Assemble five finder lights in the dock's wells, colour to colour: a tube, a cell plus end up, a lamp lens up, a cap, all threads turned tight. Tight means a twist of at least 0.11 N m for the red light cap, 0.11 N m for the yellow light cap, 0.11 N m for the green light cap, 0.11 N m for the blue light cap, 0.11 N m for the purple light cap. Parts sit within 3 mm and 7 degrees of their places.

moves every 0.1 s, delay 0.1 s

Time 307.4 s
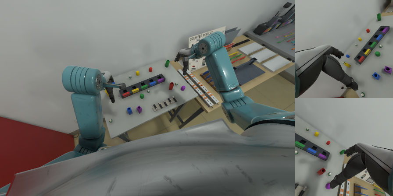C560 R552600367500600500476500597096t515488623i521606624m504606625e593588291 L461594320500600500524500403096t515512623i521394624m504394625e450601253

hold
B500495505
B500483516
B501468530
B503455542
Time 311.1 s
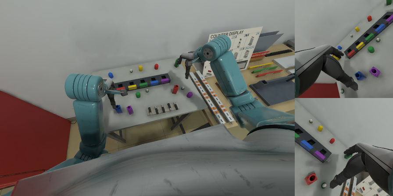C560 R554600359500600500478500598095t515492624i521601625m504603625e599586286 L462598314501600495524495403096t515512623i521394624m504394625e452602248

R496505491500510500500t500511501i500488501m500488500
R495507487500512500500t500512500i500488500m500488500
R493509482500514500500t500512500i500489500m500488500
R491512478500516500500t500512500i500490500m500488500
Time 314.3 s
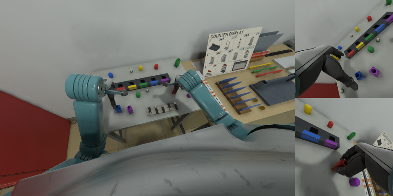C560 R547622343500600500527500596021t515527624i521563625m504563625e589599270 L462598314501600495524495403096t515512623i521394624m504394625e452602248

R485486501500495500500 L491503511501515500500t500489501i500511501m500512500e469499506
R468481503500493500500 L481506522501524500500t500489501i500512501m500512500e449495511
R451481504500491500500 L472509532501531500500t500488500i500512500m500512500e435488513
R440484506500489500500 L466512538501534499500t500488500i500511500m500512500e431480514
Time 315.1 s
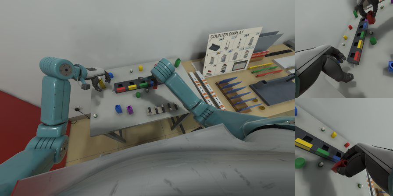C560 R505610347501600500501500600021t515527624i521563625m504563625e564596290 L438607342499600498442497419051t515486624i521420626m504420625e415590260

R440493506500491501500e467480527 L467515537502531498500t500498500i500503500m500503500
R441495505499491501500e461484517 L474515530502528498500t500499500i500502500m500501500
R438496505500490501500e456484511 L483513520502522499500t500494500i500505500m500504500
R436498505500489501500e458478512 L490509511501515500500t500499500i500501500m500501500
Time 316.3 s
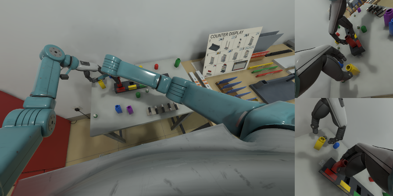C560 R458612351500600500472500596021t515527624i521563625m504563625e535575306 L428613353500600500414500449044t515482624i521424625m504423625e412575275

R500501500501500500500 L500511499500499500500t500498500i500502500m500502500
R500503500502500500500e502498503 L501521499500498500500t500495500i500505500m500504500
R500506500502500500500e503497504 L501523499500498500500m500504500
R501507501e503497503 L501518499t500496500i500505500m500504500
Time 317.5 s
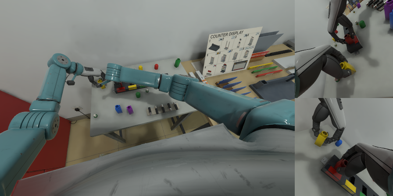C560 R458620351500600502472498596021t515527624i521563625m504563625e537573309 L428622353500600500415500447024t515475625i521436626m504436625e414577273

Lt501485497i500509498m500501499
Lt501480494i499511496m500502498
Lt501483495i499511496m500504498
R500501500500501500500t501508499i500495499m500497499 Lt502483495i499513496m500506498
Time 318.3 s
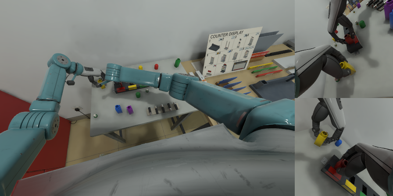C560 R458620351500600502473498596025t515525624i521565625m504565626e537572309 L428622353500600500415500447021t515472624i521437626m504435625e414577273

R500499500t500498500i500503500m500503500e500495504
R500492500t500492500i500509500m500510500e501492506
R500482500500499500500i500510500m500510500e502490507
R504475492500498500500t500495500i500507500 L500493500
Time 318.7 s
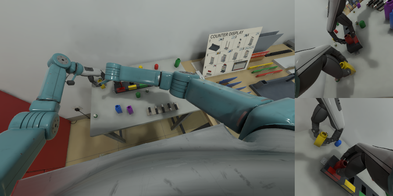C560 R458617351500600502473498596039t515519624i521573626m504574626e537570311 L428622353500600500415500447021t515472624i521437626m504435625e414577273

R511474478500496500500 L500481500
R517481463499494500500 L505466500500501500500
R521489454499494499500 L516454501500504500500
R523496450499495499500e523512499 L529454501500506500500
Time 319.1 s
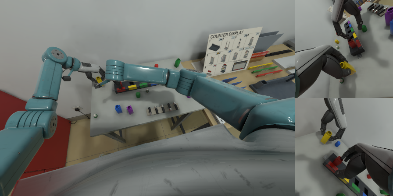C560 R464609338499600502466498594044t515518624i521576626m504577626e546572312 L431609353500600500414500449021t515472624i521437626m504435625e413575275

R523500448499495499500e521512497 L543462502500507500500
R523504449498495499500e519513494 L553475503500508499500e513490514
R523506450498494500500e517514492 L558485503500509499500e511487514
R520508457499495500500 L559496502499509500500e518491514
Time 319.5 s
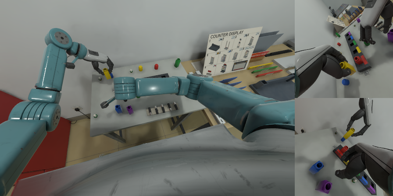C560 R474610314499600501458499591044t515517624i521576626m504577626e554577310 L454597354500600500408500461021t515472624i521437626m504435625e418570280

R514510468499496499500 L559507502500509500500
R508509481499497499500 L554519502500508500500
R503505492 L545530502500507499500
L530533501500506499500
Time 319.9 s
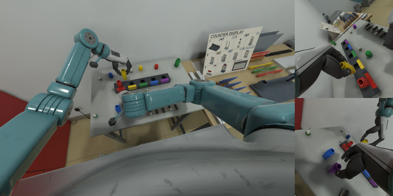C560 R477612307500600500455500589044t515517624i521576626m504577626e557580308 L474604354500600499405500470021t515472624i521437626m504435625e430570285

R500501500 L515528501
L505517500500502500500
L501507500
hold
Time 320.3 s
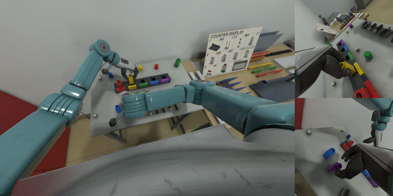C560 R478612307500600500455500589044t515517624i521576626m504577626e557580308 L478612355500600499403500474021t515472624i521437626m504435625e434571285

hold
hold
hold
R500511501t500504500i500497500m500496500 L498501499501499499500
R500521501500501500500t500506500i500495500m500494500 L497503499501499498500
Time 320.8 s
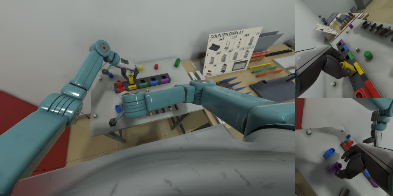C560 R477614307500600500455500589042t515518624i521575626m504576626e557581308 L478612355501600500404501473021t515472624i521437626m504435625e433572284

R500523500i500495500m500494500 L498506499500499498500
R500518500500501500500t500504500i500495500m500494500 L500508499
R500511500t500504500i500494500m500494500 L500510500
Rt500504500i500494500m500494500 L500510500
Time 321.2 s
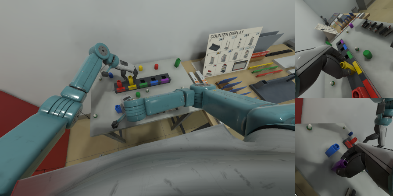C560 R477622307500600500456500590029t515524624i521568626m504568626e559584305 L477615354503600500404502473021t515472624i521437626m504435625e433573283

Rt500504500i500494500m500494500 L500510500
Rt500504500i500494500m500494500 L500510500
Rt500501499i500499499m500499499 L500508500
Rt500508498i500496498m501498498 L500505500
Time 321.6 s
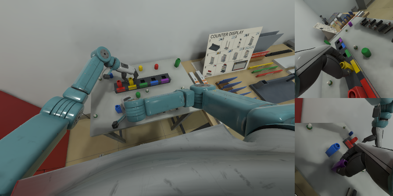C560 R477622307500600500456500590023t515525625i521564626m504563626e559584305 L477619354503600500404502473021t515472624i521437626m504435625e434574283

Rt501515496i500493497m501496497
Rt501518495i500490497m500494498 L500501500
hold
Rt501516496
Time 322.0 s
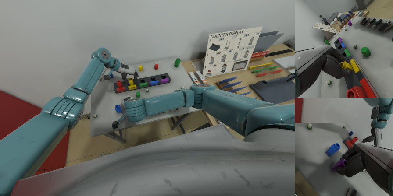C560 R477622307500600500456500590021t515528624i522563625m504564625e559584305 L477620354503600500404502473021t515472624i521437626m504435625e434574283

hold
R503495503500497500500 Lt500492498i500507498m500503499
R506488507500491500500 Lt500501500i500501500m500501500
R515483518500484500500e530478517 Li500499500m500499500
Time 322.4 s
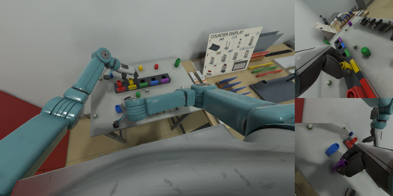C560 R479620309500600500451500587021t515528624i522563625m504564625e561582307 L477620354503600500404502473022t515473624i521436626m504435625e434574283

R527482531500478500500e550468520 L500501500500501500500t500501500i500498500m500498500
R536483541500474500500e562462515 Lt500501500i500498500m500497500
R539485544499474500500e562460508 L500500500500501500500t500502500i500497500m500497500
R539487546499475500500 L500499500t500508500i500490500m500492500
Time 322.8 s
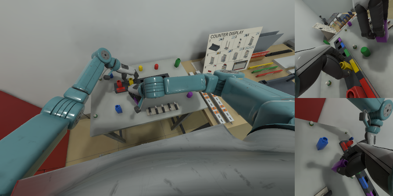C560 R492613324501600500424500565021t515528624i522563625m504564626e584567313 L477620354503600500404502474027t515475624i521433626m504432625e434574283

R540489546500475500500 L500498500t500512500i500487499m500488500
R540490546500475500500 L500492500t500509500m500491500
R540491546499475500500 L500482500500499500500
R540494547499475500500 L505472496
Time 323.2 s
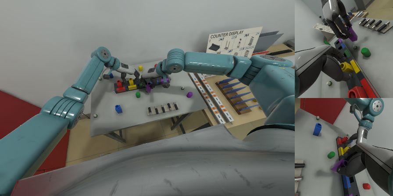C560 R509609343501600500406501535021t515528624i522563625m504564626e599554312 L477617354503600500404503473049t515485624i521421625m504421625e433574283

R540496547500475501500 L514464489500500501500
R539499545500474500500 L524463481
R537504543500472500500 L532467475
R529509534500474500500 L532475475499501501500
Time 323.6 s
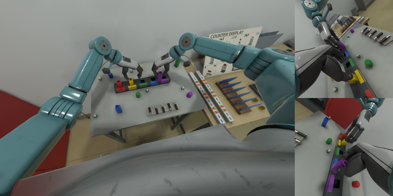C560 R527609364500600499400500494021t515528624i522563625m504564626e597552314 L488601346501600500404501473050t515485624i521421625m504421625e433575282

R518513521500480500500 L527482479499501501500
R509512510501488500500 L518489486
L507496493
L501499498
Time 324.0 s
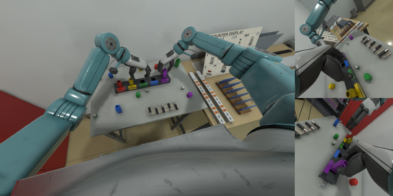C560 R531612368500600500402500479021t515528624i522563625m504564626e589554317 L494597341500600500403500474050t515485624i521421625m504421625e436576282

R500500500500500499500 L500500500
hold
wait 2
Lt500503500i499496501m500504498
Lt500511501i498488502m501521488
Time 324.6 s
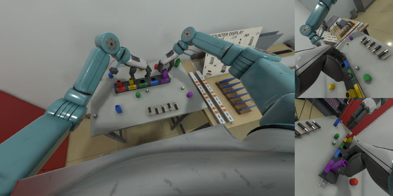C560 R531612368500600500402500479021t515528624i522563625m504564626e589554317 L494597341501600500403500474050t515486624i521420625m504421625e436576282

Rt502516495i499490497 Lt500520500i496481500m501533468
Lt500522499i495480498m502527459
Lt500516498m501514468
Li498493498m501503485
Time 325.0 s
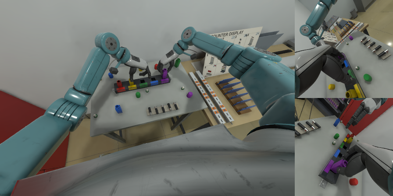C560 R531612368500600500402500479021t516528624i521564625m504564625e589554317 L494597341501600500403500474066t515507624i516398625m505455587e436576282

Lm500502493
Lm500500495
R500500500500499501500 L501501499t501498501i500508502
R501500500502497502500 L505504497496500499500t500492502i500512502e498497502
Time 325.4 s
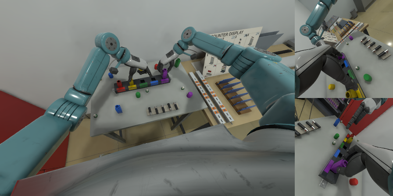C560 R531612368500600500402500479021t516528624i521564625m504564625e589554317 L494597341501600500403500474071t515512623i515394624m506457575e436576282

R502501500503496503500 L510508493492501498500t500487501i500512501e499495504
R502504500502497503500 L517513488490501498500t500488501i500512500e503497502
R500507500 L523517483488501497500t501491500i500511500e505499501
R500509500 L526520480488500497500i500512500e505499501
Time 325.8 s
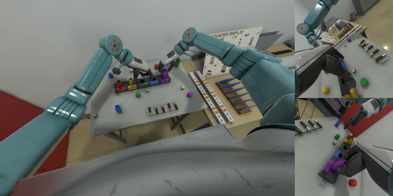C560 R531613368496600503403497475021t516528624i521564625m504564625e590555316 L499601337503599488403500475049t515499626i515411625m506457575e437574283

R500511500 L527522480488500497500t500497498i500512500e505499501
R500511500 L528523480488501496500t500492499i500512500e507499501
R500510500 L528523479488501496500t500489500i500507500e509499502
R500507501 L527523479488500497500t500488500i500505500e511499501
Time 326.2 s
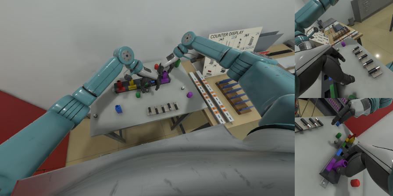C560 R531618368496600502403497475021t516528624i521564625m504564625e588557316 L511610327507595471403500476035t515491624i515426626m506457575e440574284

R499505500 L526524480489500497500t500489500i500504500e514499502
L524524482489501497500t500490500e516498502
L521522485489501497500t500499500i500506499m500500499e517497502
R501501500 L514518490491500497500t499500500i500501500m500499500e516498501
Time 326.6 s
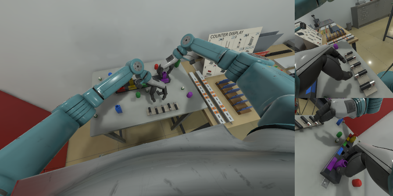C560 R531619368496600503403497475021t516528624i521563625m504563625e588558316 L522620319510589455403500477020t516478624i516430626m506457574e446573285

L508514495494500498500t499500500i500501500e513499500
L504508497497500499500t500492499i500506499m500500499e508499500
Lt500497500i499499500m501500500e503500500
Lt500498500m500500501
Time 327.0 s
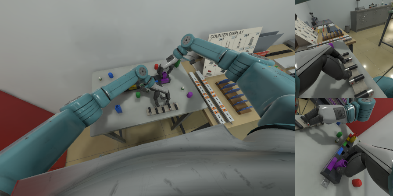C560 R531619368496600503403497475021t516528624i521563625m504563625e588557316 L525624316512585448403500477015t515476624i516435625m506457574e450572285

Lm500500501
hold
L500503501t500495500i500505500
L499509501
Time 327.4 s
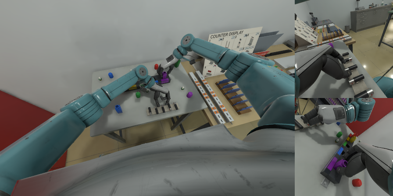C560 R531619368496600503403497475021t516528624i521563625m504563625e588558316 L525625316512585448403500477017t515476624i515431625m506456575e450573284

L499512500500501500500t500495500i500506500e505499501
L499511500t500496500i501506500e504497502
L499507501t500496500i501506500
L500504501t500496500i501506500
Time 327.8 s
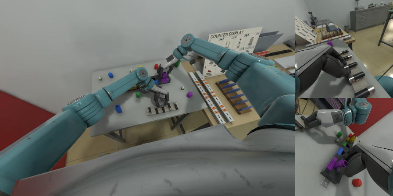C560 R531619368496600503403497475021t516528624i521563625m504563625e588557316 L525629316512585448402500478007t515469624i516439626m506457574e452572285

Lt500496500i500501500
Lt499495500
Lt499497499i500504499
Rt501515496m501493497 Lt500492497i502511497m500500498
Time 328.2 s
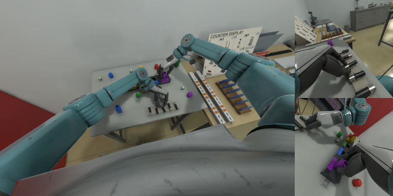C560 R531619368496600503403497475021t516528624i521563625m504563625e588558316 L525629317512585448403500478004t516467625i516440626m506457575e452572285

Lt500486495i503517494m500500497
Lt500484494i503517493m500500497
Lm500500497
Lm500500497
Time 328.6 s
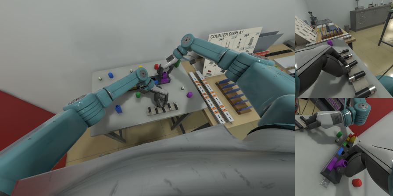C560 R531619368496600503403497475021t516528624i521563625m504563625e588558316 L525629316512585448403500478001t516466624i516443625m506456571e452572285

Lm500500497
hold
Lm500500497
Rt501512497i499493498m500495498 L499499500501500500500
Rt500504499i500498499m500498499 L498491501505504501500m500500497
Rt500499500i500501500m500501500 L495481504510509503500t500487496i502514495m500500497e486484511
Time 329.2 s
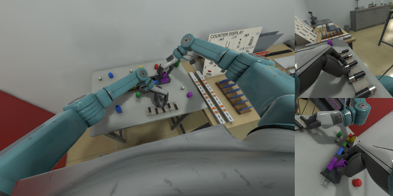C560 R531619368496600503403497475022t516527624i521564625m504564625e588558316 L524628317511586451402500480001t515466624i516443625m507456566e451572285

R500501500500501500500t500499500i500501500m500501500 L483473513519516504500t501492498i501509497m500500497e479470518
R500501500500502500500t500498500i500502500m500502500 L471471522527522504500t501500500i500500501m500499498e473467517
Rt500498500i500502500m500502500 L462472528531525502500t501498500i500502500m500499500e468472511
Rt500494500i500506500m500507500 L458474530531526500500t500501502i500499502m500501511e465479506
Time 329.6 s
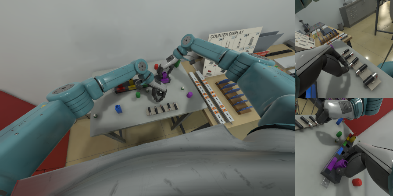C560 R531620368497600503403497476026t515525624i521566625m504566625e588558316 L516618324498597477400498503000t515461623i517449624m507455563e440560291

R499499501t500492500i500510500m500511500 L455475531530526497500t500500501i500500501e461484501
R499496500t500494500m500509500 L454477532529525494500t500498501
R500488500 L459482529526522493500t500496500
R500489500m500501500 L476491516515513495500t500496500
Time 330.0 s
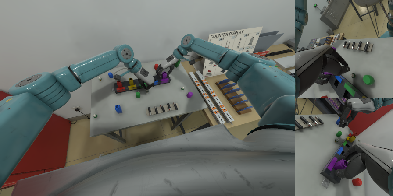C560 R531618368497600503403497476043t515518624i521575625m504576625e589557316 L497608339503598521407495537000t515462624i517449625m507457574e424555290

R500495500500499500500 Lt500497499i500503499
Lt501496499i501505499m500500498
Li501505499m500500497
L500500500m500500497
